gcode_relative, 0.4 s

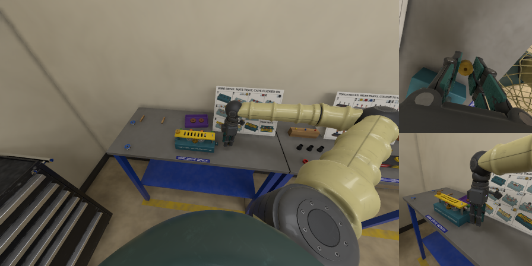R 485 -509 66, 0 1 -100, -87 49 1, 24. Base. Head -35 45. Camera 117 -47 705, 58 -40 -71, -57 -82 0

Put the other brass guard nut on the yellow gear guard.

G91 G1 X3.6 Y5.3 Z41.2 A0.1 B-0.4 C42.4 S18.6
